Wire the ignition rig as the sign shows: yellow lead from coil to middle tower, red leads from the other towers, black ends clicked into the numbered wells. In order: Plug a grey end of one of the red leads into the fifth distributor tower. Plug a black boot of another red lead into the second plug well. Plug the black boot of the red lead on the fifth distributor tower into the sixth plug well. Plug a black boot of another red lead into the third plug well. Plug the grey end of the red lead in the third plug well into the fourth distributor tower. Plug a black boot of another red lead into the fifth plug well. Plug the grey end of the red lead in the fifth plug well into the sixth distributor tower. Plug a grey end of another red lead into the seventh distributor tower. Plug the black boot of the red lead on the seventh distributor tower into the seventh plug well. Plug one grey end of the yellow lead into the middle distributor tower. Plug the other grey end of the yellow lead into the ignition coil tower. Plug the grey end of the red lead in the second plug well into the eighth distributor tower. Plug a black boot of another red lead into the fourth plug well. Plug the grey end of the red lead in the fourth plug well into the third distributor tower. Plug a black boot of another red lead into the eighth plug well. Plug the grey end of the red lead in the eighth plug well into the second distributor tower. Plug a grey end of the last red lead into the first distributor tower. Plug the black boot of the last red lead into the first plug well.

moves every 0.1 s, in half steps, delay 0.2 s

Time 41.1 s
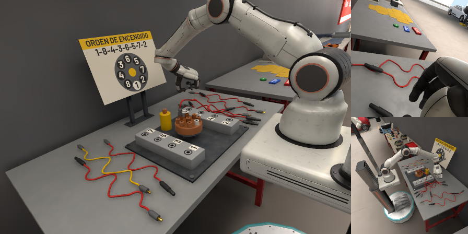C525 R513602549497595531596494528015t524541654i525593656m509562605r486557594l470556585e543496445

R502554514
R498536507
R498518501500500500500
hold
hold
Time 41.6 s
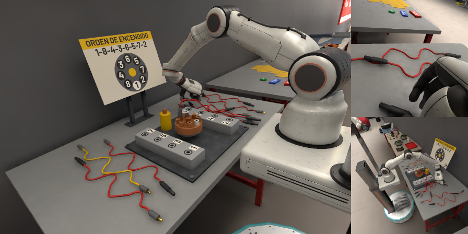C525 R515618555492593536598500522015t524541654i525593656m509562605r486557594l470556585e542505450

hold
hold
R500498497
R499498496
hold
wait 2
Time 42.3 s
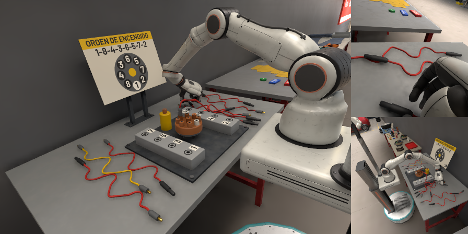C525 R514618555492593536598500522015t524541654i525593656m509562605r486557594l470556585e542505450

R514498501500498500500
R525502505
R519512507
R506520508
R500520506
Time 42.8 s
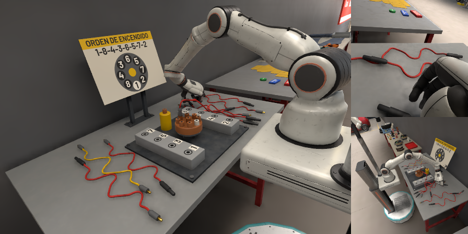C525 R518619556491593536597500523015t524541654i525593656m509562605r486557594l470556585e543505450

R501512504
R510508502
R518506503
R524506503
R524506503
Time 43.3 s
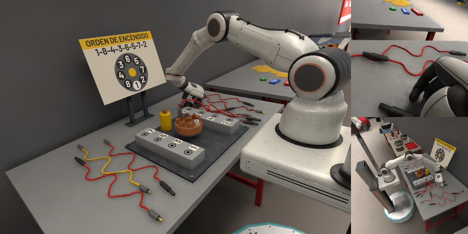C525 R519624558492593536597500523015t524541654i525593656m509562605r486557594l470556585e543508452

R524510503
R523514502t500500501
R516512500
hold
hold
